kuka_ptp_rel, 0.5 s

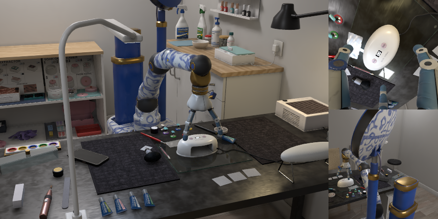R joints 14 36 18 51 -10 95 9, 600 -51 851, 0 0 -100, 99 -16 -1, 142, tips 0 -82 147, 71 41 147, -71 41 147. Torso joints 228. Base. Camera 1663 -793 1418, -82 46 -35, 49 87 0

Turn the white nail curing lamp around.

PTP_REL {A1 0.36, A2 -1.62, A3 0.02, A4 5.49, A5 0.46, A6 -3.80, A7 0.90}
SET_base({forward -0.1, left -0.3, turn_left -0.02})
